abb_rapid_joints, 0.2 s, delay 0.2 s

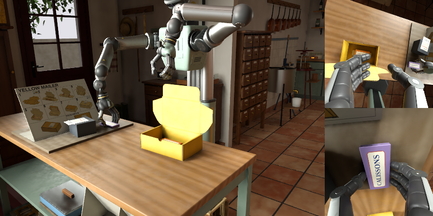R joints 91 13 -125 72 -49 21 -37, 574 -64 35, -10 19 -98, -98 -20 6, 54, tips 0 -38 145, 23 34 147, 0 34 147, -23 33 147. L joints 142 69 -120 132 -80 5 -100, 482 330 355, 41 -1 -91, 31 -94 15, 40, tips 0 30 145, 23 -28 147, 0 -28 146, -23 -28 146. Torso joints 824. Base. Camera 1221 1352 510, -57 -78 -25, -80 60 -3
T_ROB_R: MoveAbsJ [90.6,13.1,-124.8,72.1,-49.5,20.7,-37.4], vmax, fine, tool0;
T_ROB_R: g_MoveTo 54.0;
T_ROB_R: Set_thumb [0.0,-38.1,144.6];
T_ROB_R: Set_index [23.0,34.4,146.5];
T_ROB_R: Set_middle [0.0,33.7,146.7];
T_ROB_R: Set_ring [-23.0,32.9,146.6];
T_ROB_L: MoveAbsJ [141.8,69.4,-119.8,131.6,-80.3,4.5,-99.9], vmax, fine, tool0;
T_ROB_L: g_MoveTo 40.3;
T_ROB_L: Set_thumb [0.0,29.9,144.7];
T_ROB_L: Set_index [23.0,-28.2,146.5];
T_ROB_L: Set_middle [0.0,-28.2,146.4];
T_ROB_L: Set_ring [-23.0,-28.1,146.2];
Set_torso [824.1];
Set_base [0.0,0.0,0.0];

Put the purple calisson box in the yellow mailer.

T_ROB_R: MoveAbsJ [93.1,15.2,-123.4,75.9,-50.4,20.1,-36.6], vmax, fine, tool0;
T_ROB_R: g_MoveTo 35.1;
T_ROB_R: Set_thumb [0.0,-20.7,141.6];
T_ROB_R: Set_index [23.0,24.5,145.5];
T_ROB_R: Set_middle [0.0,23.0,144.7];
T_ROB_R: Set_ring [-23.0,22.4,144.6];
T_ROB_L: MoveAbsJ [142.0,69.5,-119.8,131.8,-80.4,4.6,-99.8], vmax, fine, tool0;
T_ROB_L: Set_thumb [0.0,30.3,144.6];
T_ROB_L: Set_index [23.0,-28.2,146.4];
T_ROB_L: Set_middle [0.0,-28.2,146.3];
